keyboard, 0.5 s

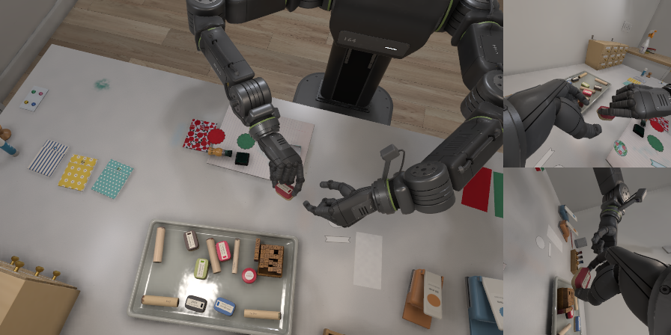R 53 681 267, -8 75 -66, 75 -39 -53, 21, tips 12 19 104, 12 68 104, 6 38 53, -9 35 47, -18 35 43. L 115 644 235, -58 63 52, 66 -1 75, 26, tips 13 -13 105, 13 -66 105, 5 -37 63, -8 -34 55, -18 -33 50. Camera 797, -2 91 42, 100 2 0

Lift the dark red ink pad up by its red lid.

R> d4 r2 w6 k1 q3 x15 L> a13 f11 w9 j1
